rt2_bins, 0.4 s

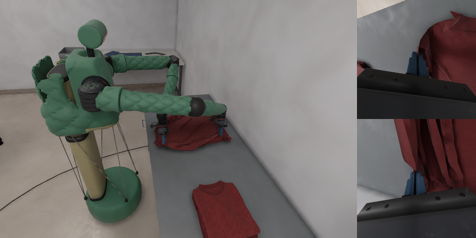R 949 -138 870, 0 -38 -92, -16 91 -38, 3. L 476 -155 865, 0 -39 -92, 39 85 -36, 2. Base. Camera 318 -1151 1814, 21 79 -58, 98 -21 5

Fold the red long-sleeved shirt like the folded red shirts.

0 128 133 131 120 128 126 251 128 131 129 122 128 128 250 128 128 128
